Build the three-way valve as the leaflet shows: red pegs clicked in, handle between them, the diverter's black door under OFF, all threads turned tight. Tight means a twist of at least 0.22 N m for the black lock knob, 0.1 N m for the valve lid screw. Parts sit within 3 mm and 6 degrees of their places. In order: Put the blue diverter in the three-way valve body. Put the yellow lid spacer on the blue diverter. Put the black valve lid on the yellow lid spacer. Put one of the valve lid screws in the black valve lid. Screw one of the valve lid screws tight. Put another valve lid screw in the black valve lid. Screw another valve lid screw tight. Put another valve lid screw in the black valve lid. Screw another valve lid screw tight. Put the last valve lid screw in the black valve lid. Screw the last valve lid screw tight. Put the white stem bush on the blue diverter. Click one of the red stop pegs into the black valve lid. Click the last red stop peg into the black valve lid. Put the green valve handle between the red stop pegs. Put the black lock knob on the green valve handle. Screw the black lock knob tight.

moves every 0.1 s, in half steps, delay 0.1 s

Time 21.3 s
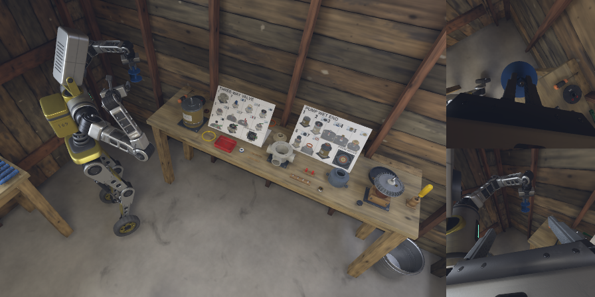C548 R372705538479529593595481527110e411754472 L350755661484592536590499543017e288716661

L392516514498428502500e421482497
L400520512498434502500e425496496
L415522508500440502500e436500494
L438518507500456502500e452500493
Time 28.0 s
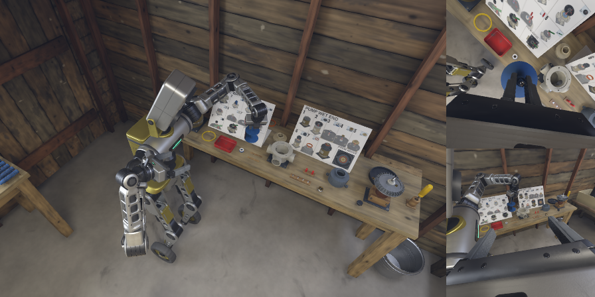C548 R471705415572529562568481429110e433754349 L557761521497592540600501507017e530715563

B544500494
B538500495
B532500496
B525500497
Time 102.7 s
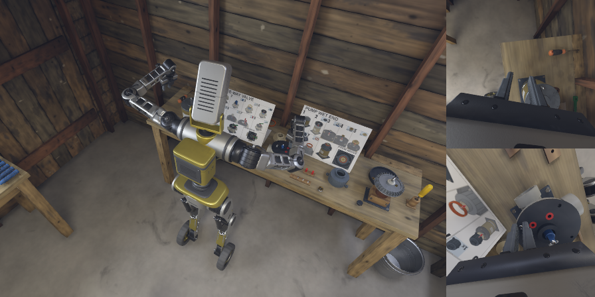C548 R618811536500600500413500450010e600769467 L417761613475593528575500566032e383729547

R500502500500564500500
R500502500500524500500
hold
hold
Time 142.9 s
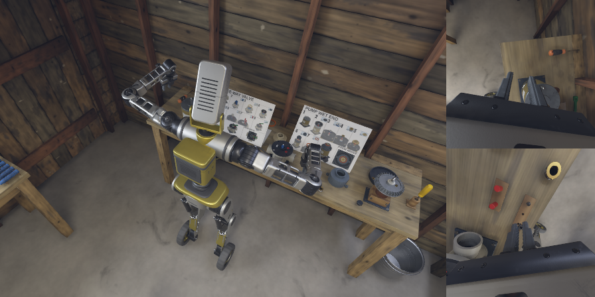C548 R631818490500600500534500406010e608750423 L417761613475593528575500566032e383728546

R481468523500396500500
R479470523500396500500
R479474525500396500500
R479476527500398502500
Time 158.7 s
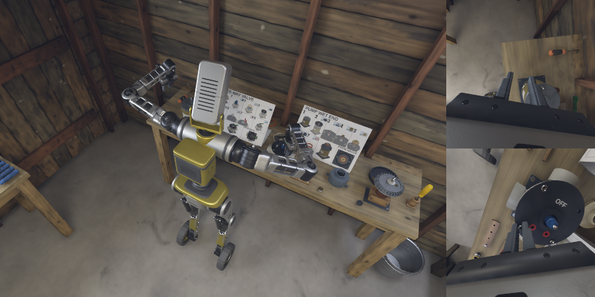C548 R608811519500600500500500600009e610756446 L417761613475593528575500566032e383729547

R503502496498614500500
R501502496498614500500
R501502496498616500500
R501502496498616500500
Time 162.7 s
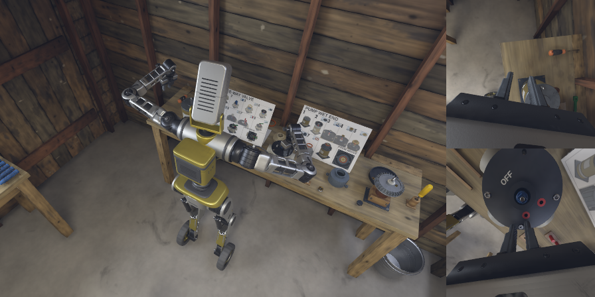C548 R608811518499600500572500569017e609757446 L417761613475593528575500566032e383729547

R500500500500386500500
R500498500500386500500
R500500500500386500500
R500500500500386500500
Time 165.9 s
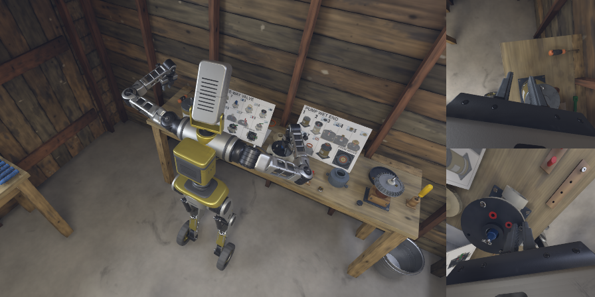C548 R609811519501600501512501401010e606766446 L417761613475593528575500566032e383728546

R496500497500614502500
R496500497500614502500
R496500497500614502500
R496500499498606502500
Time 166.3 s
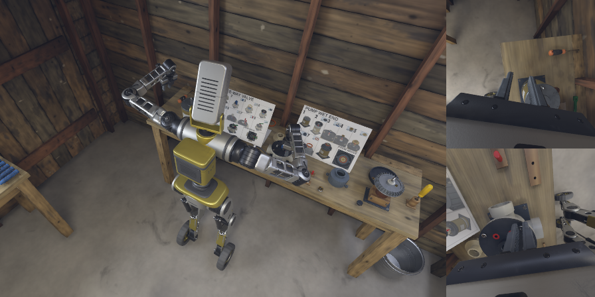C548 R608811518501600501433501426010e604769447 L417761613475593528575500566032e383729546

R496500499498566502500
R498500500500524502500
hold
hold
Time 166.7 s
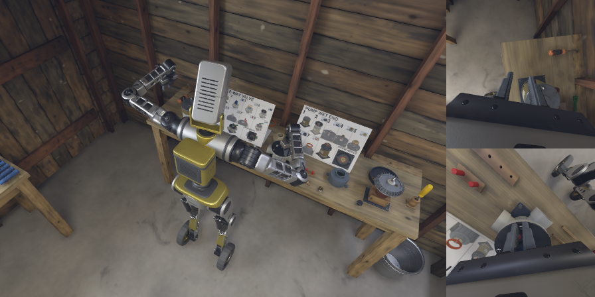C548 R608811518501600500409500459010e603771448 L417761613475593528575500566032e383728546

R498500500500500500510
R498500500500500500508
hold
hold
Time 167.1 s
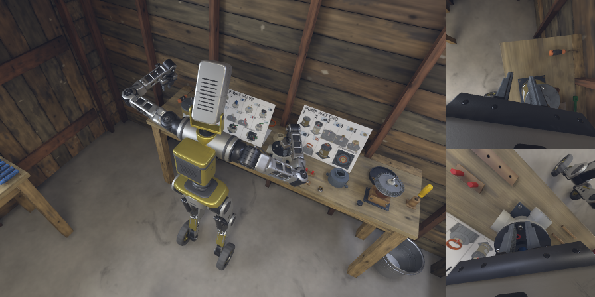C548 R608811518501600500409500459018e603771448 L417761613475593528575500566032e383729546

R500500500500492500500
R500500500500454500500
R500498500500414500500
R500498500500394500500
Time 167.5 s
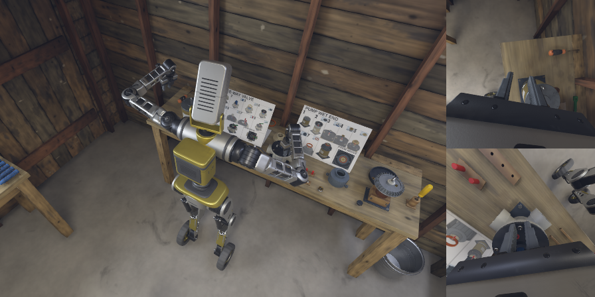C548 R608811518501600500421500439018e604769447 L417761613475593528575500566032e383729546

R500500500500392500500
R500500500500392500500
R502500500500392500500
R500500502500390500500
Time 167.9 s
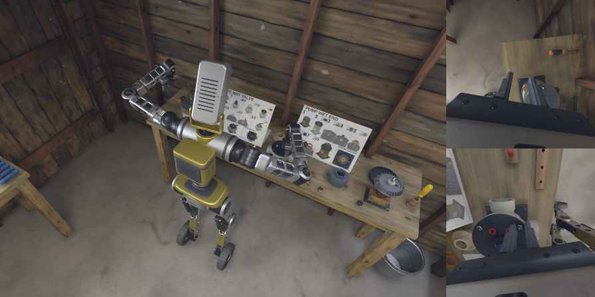C548 R608811518501600500490500400018e606765447 L417761613475593528575500566032e383728546

R500500500500390500500
R500500500502392500500
R500500500502392500500
R500498500500392500500
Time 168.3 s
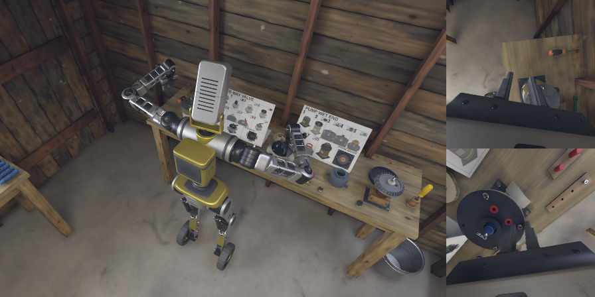C548 R608811518500600501566500425018e607762446 L417761613475593528575500566032e383728546

R500498500500392500500
R500500500500390500500
R500500500500390500500
R500500500500392500500
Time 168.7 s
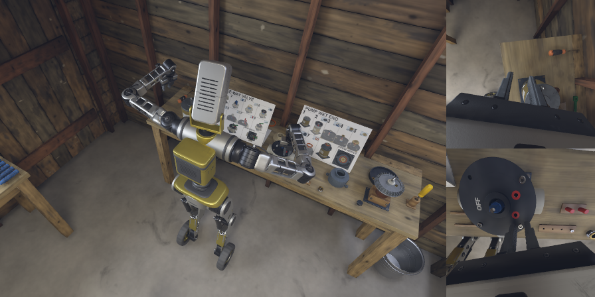C548 R608811518500600501600500497018e609759446 L417761613475593528575500566032e383728546

R500500500500392500500
R500500500500392500500
R500500500500392500500
R500500500502390500500
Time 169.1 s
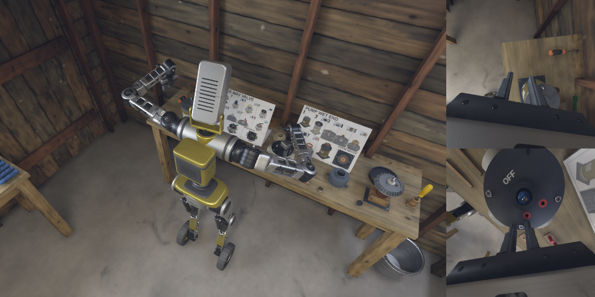C548 R608811518500600500571500571018e609757446 L417761613475593528575500566032e383728546

R500500500500390500500
R500500500500392500500
R500500500500392500500
R500500500500392500500
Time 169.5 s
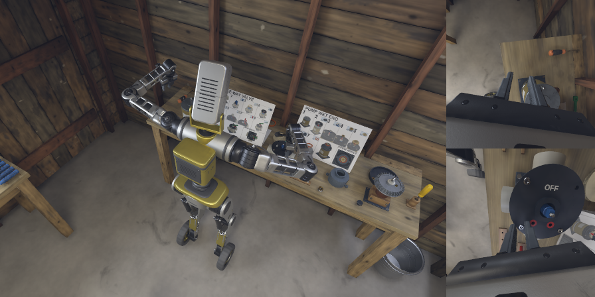C548 R608811518499600500496500600018e610755446 L417761613475593528575500566032e383729546

R500500500500392500500
R500500500500390500500
R502500498500398500483
R500500500500436500500
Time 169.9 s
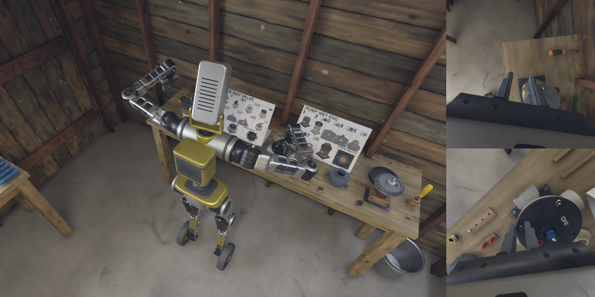C548 R608811518500600500425500566018e610754446 L417761613475593528575500566032e383728546

hold
hold
R500500500500508500500
R500500500500546500500
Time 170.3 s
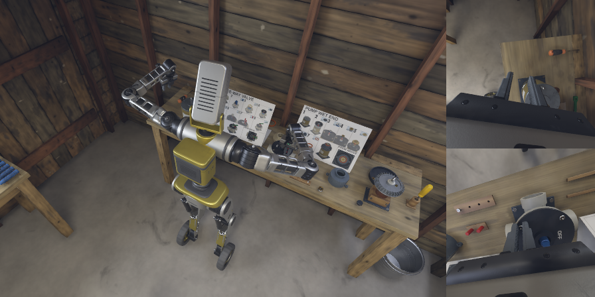C548 R608811518500600500414500551009e610753446 L417761613475593528575500566032e383728546

R500500500500586500500
R500500498500604500500
R500500498500608500500
R500502498500610500500
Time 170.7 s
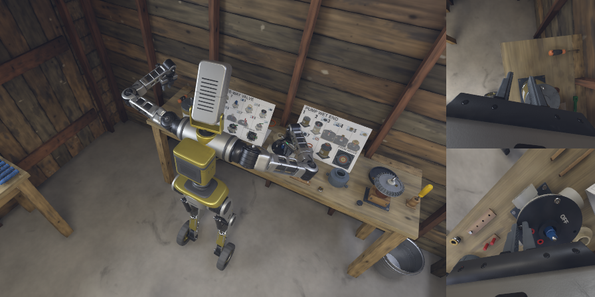C548 R608811518499600500461500592009e610755446 L417761613475593528575500566032e383729546

R500502498500610500500
R500502498500608500500
R501502496500608502500
R501502496500610502500
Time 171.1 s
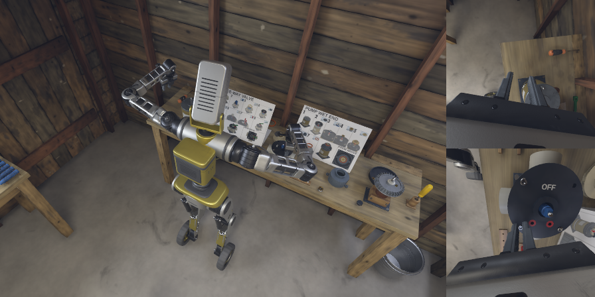C548 R608811519500600501540499591009e609757446 L417761613475593528575500566032e383728546

R501502496498610500500
R501502496498608500500
R501502496498608502500
R501502494498608502500
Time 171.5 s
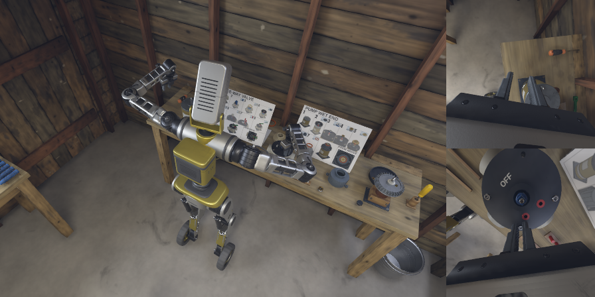C548 R608811519500600502594499533009e609759446 L417761613475593528575500566032e383729546

R499502494498610502500e494518499
R499502494498610502500
R499502496498608502500
R499502496498608502500
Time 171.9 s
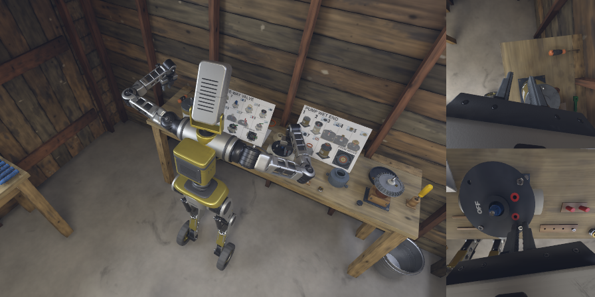C548 R608811519500600502588501453009e608762446 L417761613475593528575500566032e383729547

R497502495498608502500
R497502495498608502500
R497502495498608502500
R497502495500610502500
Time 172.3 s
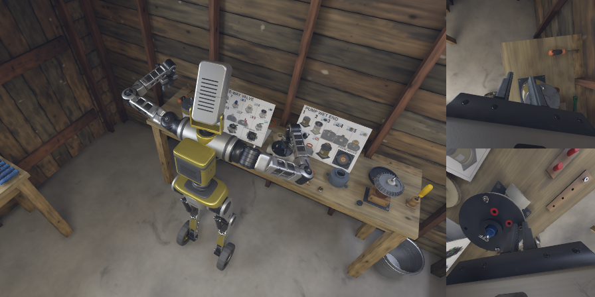C548 R608811519501600501527501404009e606765446 L417761613475593528575500566032e383729547

R496502497500610502500
R496502497498608502500
R498502498498608502500
R498502498500610500500e485524505
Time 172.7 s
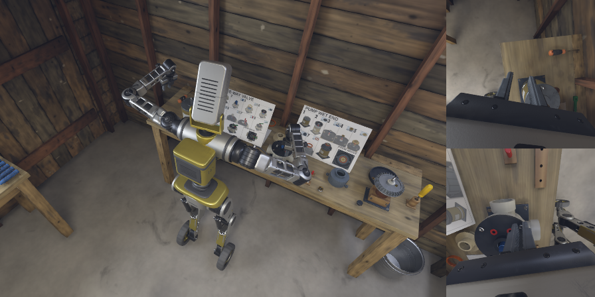C548 R608811519501600500448501415009e605768447 L417761613475593528575500566032e383729547

R499502496500602500500
R498502498500564502500
R498502498498524502500
hold
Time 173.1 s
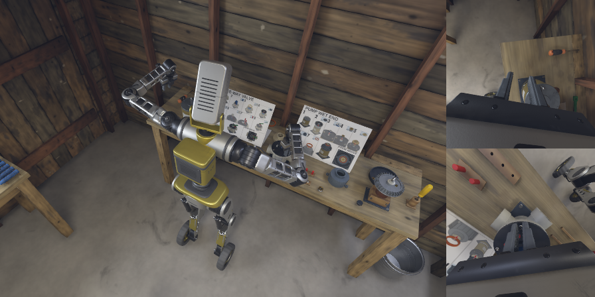C548 R608811518500600500409500458009e602771448 L417761613475593528575500566032e383729546

hold
R498502500500500500510
R498502500500500500508
hold
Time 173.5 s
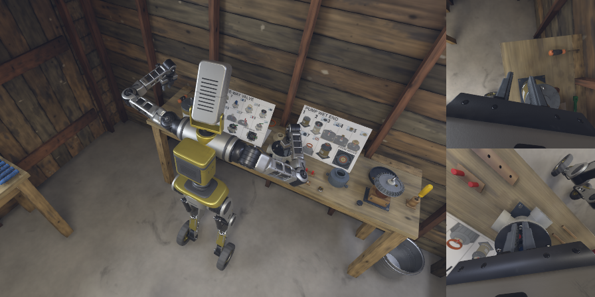C548 R608811518500600500409500459019e602771448 L417761613475593528575500566032e383729546

hold
R500496500500498500500
R503480496500492500500
R510464490500482500505
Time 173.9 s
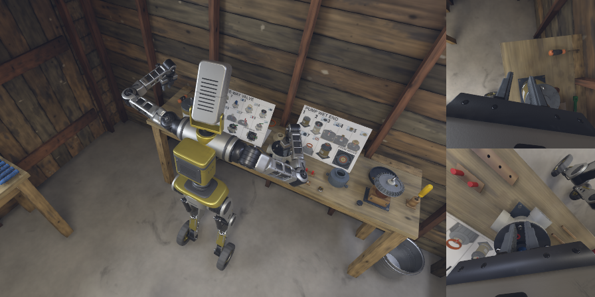C548 R608810518500600500410500457017e603771448 L417761613475593528575500566032e383729546

R533470466500454500500
R558486440500424500500
R573504426500408500500
R576516421500402500500
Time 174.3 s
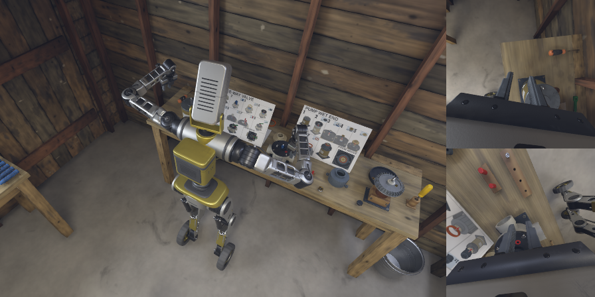C548 R619806507501600500441500419022e607762436 L417761613475593528575500566032e383729546

R576528421500398500500
R574536422500398500500
R569548427500400500500
R561558438500406500500
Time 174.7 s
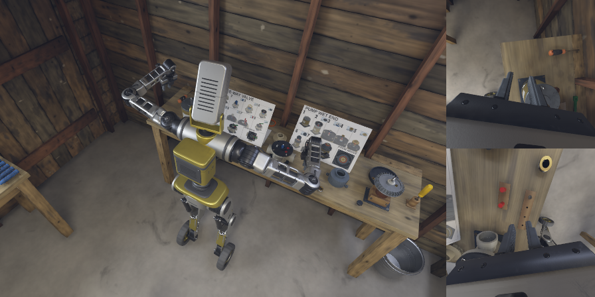C548 R635814490500600500513500401022e607753423 L417761613475593528575500566032e383729546

R540562459500426500500
R520558479500450498500
R505546493500474498500
R500532498
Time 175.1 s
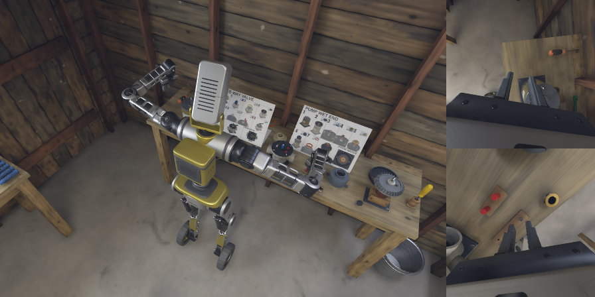C548 R641826484500600501550500414022e606754422 L417761613475593528575500566032e383729546

R498516500
hold
R500500500
hold
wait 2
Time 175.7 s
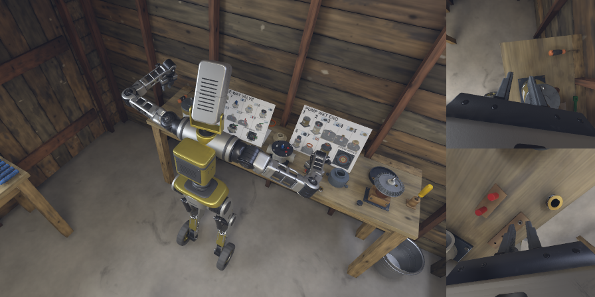C548 R640828484500600501551500414022e606755422 L417761613475593528575500566032e383729546

R502512500
R504522503498500502500
R502524502
R500518500
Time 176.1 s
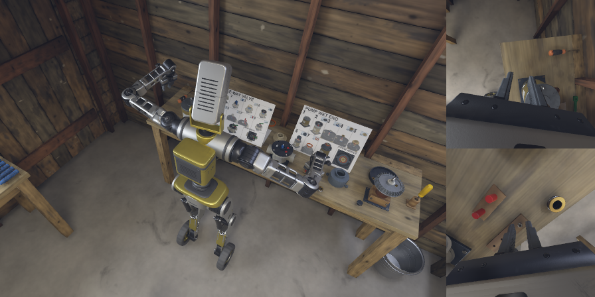C548 R641832484499600499551500414022e606758424 L417761613475593528575500566032e383729546

hold
R500504500
R500502500500500500478
hold
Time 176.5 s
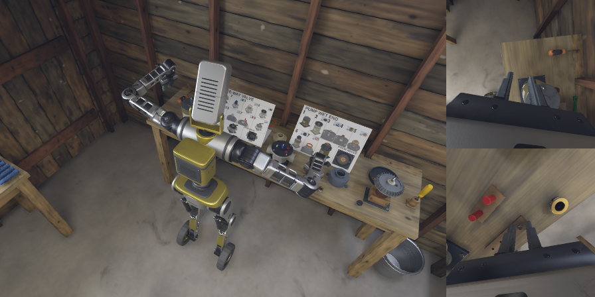C548 R641833484500600500551500414020e606758425 L417761613475593528575500566032e383729546

hold
hold
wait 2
R500476500500498500500
R500452502500488500500
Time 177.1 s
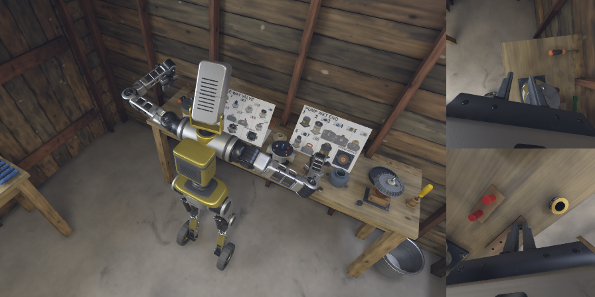C548 R641832484500600500551500414010e606757424 L417761613475593528575500566032e383729546

R497430506500458500500
R492416513500426500500
R483408527500406500500
R472410540500398500500
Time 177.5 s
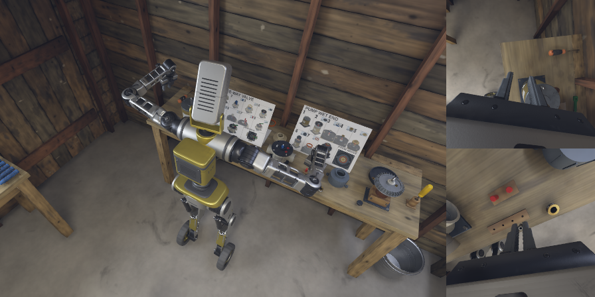C548 R639814487501600500586499448010e607750423 L417761613475593528575500566032e383729546

R463420554500396500500
R457430565500394502500
R452444572500394502500
R449454578500394500500
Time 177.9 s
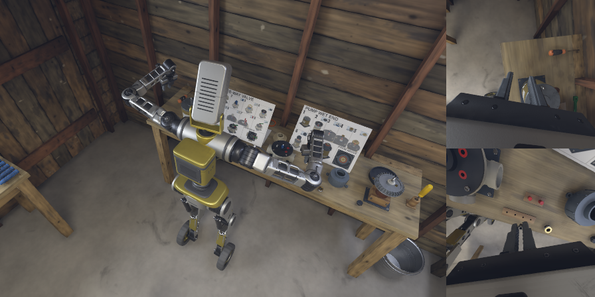C548 R630798500500600500597500525010e609752432 L417761613475593528575500566032e383729547

R446464583500394500500
R443472587500396500500
R441482589500396500500e501500584
R441492589500394500500e499488581
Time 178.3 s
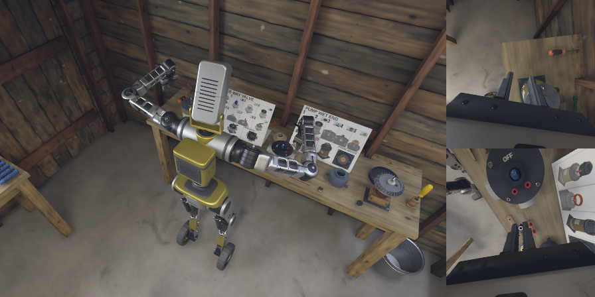C548 R617792519500600500550500587010e610755450 L417761613475593528575500566032e383729547

R443500589500394500500e493488580
R443510587502396500500e487492581
R444526583502396500500e480502576
R449540576500400500500e475510570
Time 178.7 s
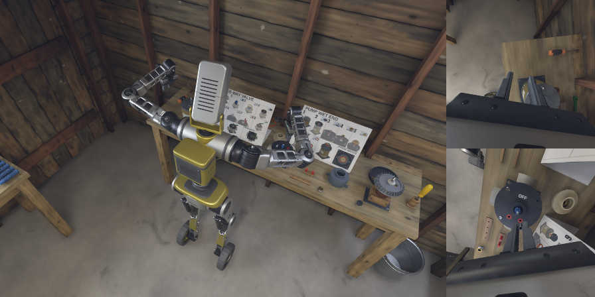C548 R605794538500600500473500596010e607753467 L417761613475593528575500566032e383729547

R464550552500418500500
R480554529502440500500
R494546511502466500500
R499532504
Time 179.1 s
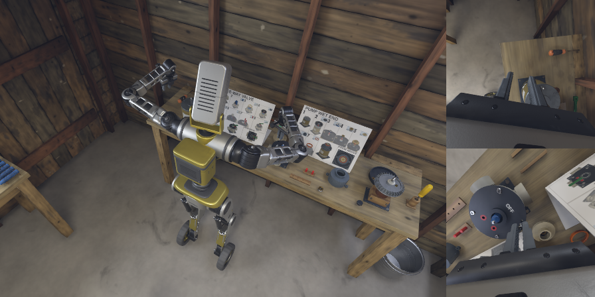C548 R600805546500600500432500574010e604756474 L417761613475593528575500566032e383729547

R500518500
hold
hold
hold
hold
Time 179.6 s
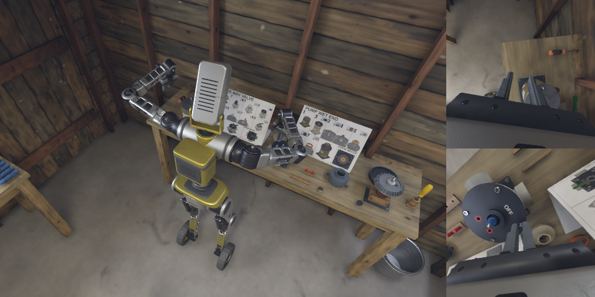C548 R600807546500600500432500574010e604757474 L417761613475593528575500566032e383729547

R500504502
R502510502
R500516502
R500516500
hold
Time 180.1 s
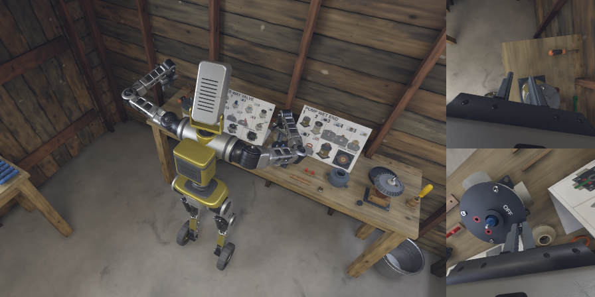C548 R600810546500600500432500574010e603758474 L417761613475593528575500566032e383729547

hold
hold
R500500500500546500500
R500500500500592500500
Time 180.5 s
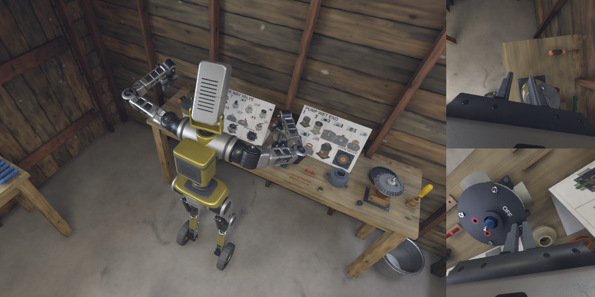C548 R600810546500600500435500576010e603758474 L417761613475593528575500566032e383729547

R502500500500610500500
R502500500500610500500
R502500500500610500500e489518502
R502500500500610500500
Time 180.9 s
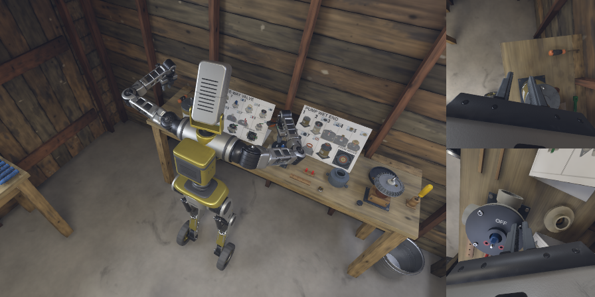C548 R600810546500600500511500599010e601761475 L417761613475593528575500566032e383729547

R500500498500612500500
R500500498498612498500
R500500498498610500500
R500500498500610500500
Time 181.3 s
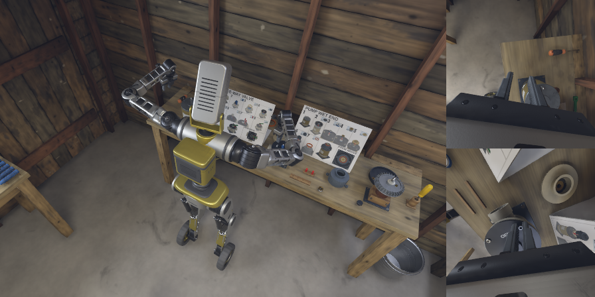C548 R600811547500600500581500559010e600764475 L417761613475593528575500566032e383728546

R500500498500610500500e487522504
R500500498498610500500
R498500498498612500500
R498502498498612500500
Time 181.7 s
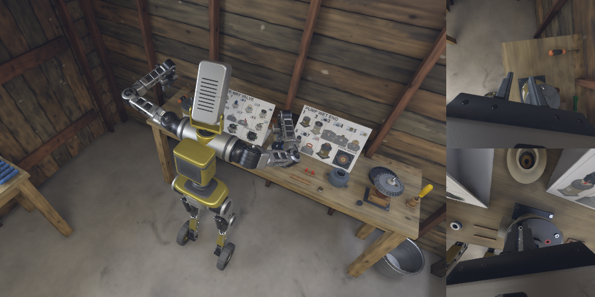C548 R600811547500600500598500480010e597768476 L417761613475593528575500566032e383729546

R498500498500610500500e496506501
R498500498500610500500
R498500498498610500500e502498500
R498500498498610500500
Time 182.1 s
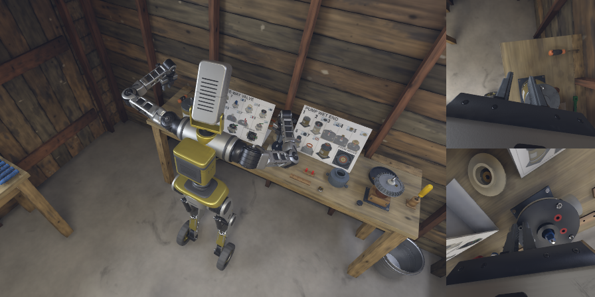C548 R600811547500600500550500414010e596770476 L417761613475593528575500566032e383729547

R498502498500610502500e500500500
R498502500500610500500
R498500500498610500500e502498500
R498500500500610500500
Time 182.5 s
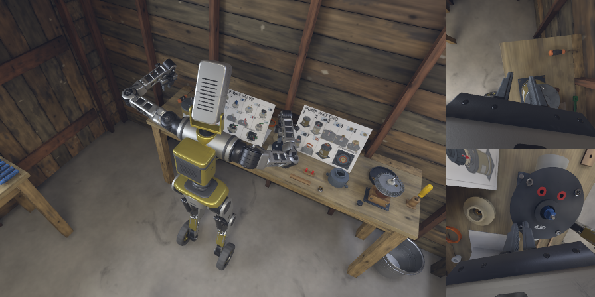C548 R600811546500600500470500405010e596770476 L417761613475593528575500566032e383729546

R498500500500612500500
R498500500500604500500
R498500500500564500500
R498500502500522502500
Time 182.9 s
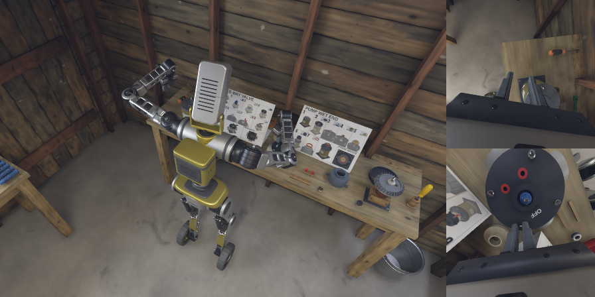C548 R600811546500600500412500452010e594773476 L417761613475593528575500566032e383729547

hold
hold
R498500502500452500510
R498500502500404500507
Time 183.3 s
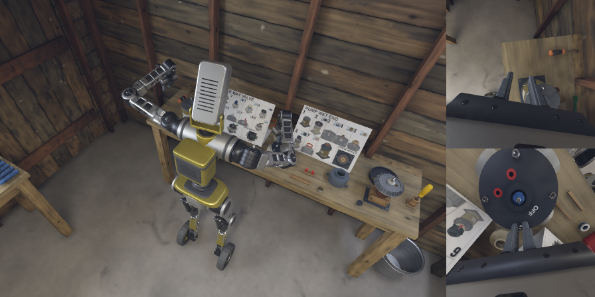C548 R600811546500600500412500452010e595772476 L417761613475593528575500566032e383729547

R498498500500386502500
R502498500502386502500
R502500498502386500500
R500500500500386500500
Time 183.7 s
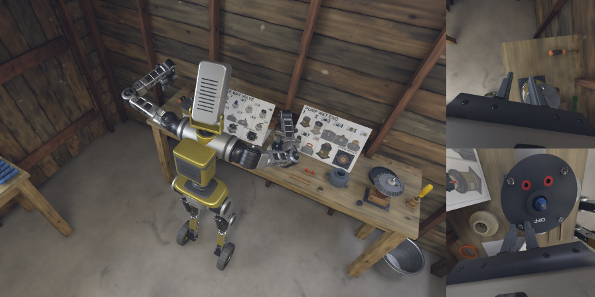C548 R600811546499600500477500403017e598767475 L417761613475593528575500566032e383729547

R500500500500386500500
R500500500500384500500
R500500500500384500500
R502498500502386502500
